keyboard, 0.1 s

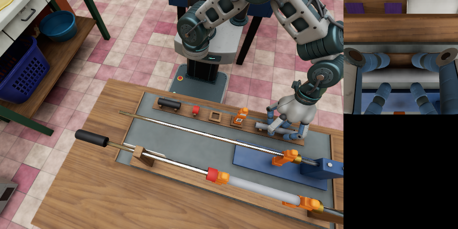R 355 638 221, -8 97 -25, 47 -19 -86, 54, tips 0 -37 157, 37 0 158, 0 36 158, -36 0 158. Base. Camera 681, -7 91 42, 100 7 0

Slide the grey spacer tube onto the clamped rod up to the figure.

> x3 thumb 0 6 -1 index -6 0 0 middle 0 -6 0 ring 6 0 0
